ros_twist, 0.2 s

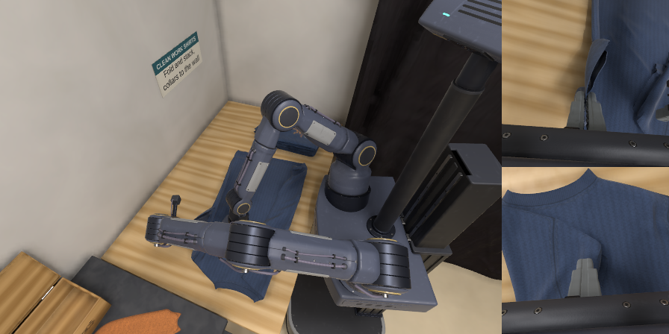R 455 50 65, 7 23 -97, 94 -35 -2, 0. L 618 16 135, -12 -52 -85, -99 14 6, 3. Base. Camera 328 483 980, 9 -67 -74, -100 -9 -5

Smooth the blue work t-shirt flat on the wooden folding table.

right_twist: {linear: {x: 0.037, y: -0.033, z: 0.015}, angular: {x: -0.11, y: -0.05, z: 0.25}}
right_gripper: {position: 0.000}
left_twist: {linear: {x: 0.000, y: 0.000, z: 0.000}, angular: {x: 0.00, y: 0.00, z: 0.00}}
left_gripper: {position: 0.000}
cmd_vel: {linear: {x: 0.000, y: 0.000}, angular: {z: 0.00}}
